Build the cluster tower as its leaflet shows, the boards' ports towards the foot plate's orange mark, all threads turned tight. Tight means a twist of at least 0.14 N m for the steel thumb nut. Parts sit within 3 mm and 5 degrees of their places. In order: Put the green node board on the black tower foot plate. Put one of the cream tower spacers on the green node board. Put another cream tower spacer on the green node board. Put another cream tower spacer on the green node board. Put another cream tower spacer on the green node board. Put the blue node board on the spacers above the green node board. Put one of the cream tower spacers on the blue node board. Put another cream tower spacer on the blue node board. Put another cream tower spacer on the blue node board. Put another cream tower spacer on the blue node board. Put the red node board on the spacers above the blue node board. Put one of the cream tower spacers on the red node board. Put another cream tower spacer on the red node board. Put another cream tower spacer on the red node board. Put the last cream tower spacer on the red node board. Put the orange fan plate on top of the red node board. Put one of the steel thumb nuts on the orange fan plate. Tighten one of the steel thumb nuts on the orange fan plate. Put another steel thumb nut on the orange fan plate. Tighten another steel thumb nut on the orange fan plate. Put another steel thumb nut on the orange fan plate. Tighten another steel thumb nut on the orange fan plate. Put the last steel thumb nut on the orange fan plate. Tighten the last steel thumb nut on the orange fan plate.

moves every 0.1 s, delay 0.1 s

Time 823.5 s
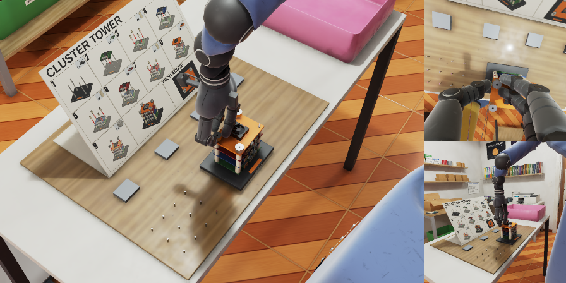C552 R506734444502600504549495587014t500480676i515518678m485516677e588593483

Rm500503501
hold
Rm500504501
hold
Rm500505502
R499500500
Rm500506502
Rm500506502
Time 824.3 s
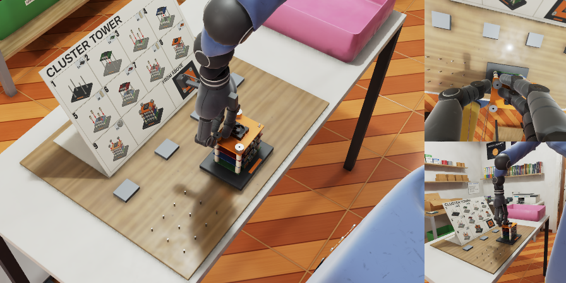C552 R505734444502600504550495587014t500480676i515518678m485516677e588593483

hold
Rm500507502
hold
Rm500508503
hold
Rt500508501i500494501m500498501
Rt500508500i500494500m500495500
R499501500t500506500i500493500m500495501
Rt500507499i500492499m500495501
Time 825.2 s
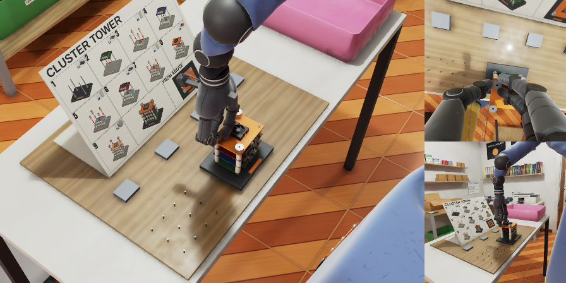C552 R505734444502600504550495587008t500484678i515514679m485514678e588593483

Rt500511497i500492498m500495500
Rt500513496i500490497m500495500
Rt500516494i500489496
Rt500517492
Rm500496499
hold
